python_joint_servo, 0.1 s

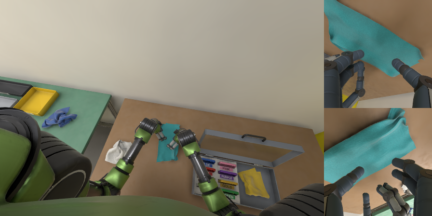R joints -32 -12 108 -12 -66 -119, 378 -1 922, -11 38 -92, -92 31 24, 50, tips 0 -34 145, 12 33 147, -12 33 147. L joints -17 -13 108 -7 -62 -127, 420 72 925, -3 -42 -91, 88 41 -22, 50, tips 0 34 145, 12 -33 147, -12 -33 147. Torso joints 784. Base. Camera 100 13 1775, 52 10 -85, 19 -98 0
right.servo_j([-0.555, -0.217, 1.878, -0.214, -1.160, -2.072])
right.gripper.move(0.050)
right.move_thumb(0.000, -0.034, 0.145)
right.move_index(0.012, 0.033, 0.147)
right.move_middle(-0.012, 0.033, 0.147)
left.servo_j([-0.292, -0.233, 1.888, -0.121, -1.083, -2.213])
left.gripper.move(0.050)
left.move_thumb(0.000, 0.034, 0.145)
left.move_index(0.012, -0.033, 0.147)
left.move_middle(-0.012, -0.033, 0.147)
torso.move(0.784)
base.move(0.000, 0.000, 0.000)

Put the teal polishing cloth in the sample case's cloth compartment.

right.servo_j([-0.528, -0.212, 1.845, -0.186, -1.067, -2.255])
right.move_thumb(0.000, -0.035, 0.145)
left.servo_j([-0.341, -0.239, 1.864, -0.140, -1.015, -2.313])
left.move_thumb(0.000, 0.035, 0.146)
